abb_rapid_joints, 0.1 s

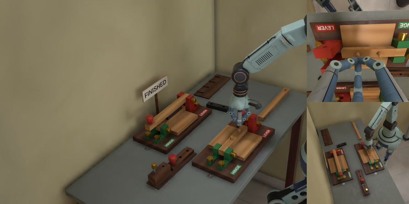R joints 9 -3 126 3 47 -34, 324 -49 132, 0 1 -100, 91 40 0, 1, tips 0 -9 146, 8 4 146, -6 4 147. Torso joints 181. Base. Camera 517 1391 1150, 11 -85 -52, -99 -7 -9
MoveAbsJ [8.7,-3.2,125.7,2.7,46.7,-34.2], vmax, fine, tool0;
g_MoveTo 0.8;
Set_thumb [0.0,-8.7,146.1];
Set_index [7.6,4.2,146.5];
Set_middle [-6.5,4.3,146.7];
Set_torso [181.0];
Set_base [0.0,0.0,0.0];

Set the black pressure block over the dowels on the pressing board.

MoveAbsJ [11.1,-4.8,122.5,3.0,51.7,-37.1], vmax, fine, tool0;
g_MoveTo 51.5;
Set_thumb [0.0,-34.9,146.8];
Set_index [31.9,19.0,147.0];
Set_middle [-31.3,19.6,147.3];
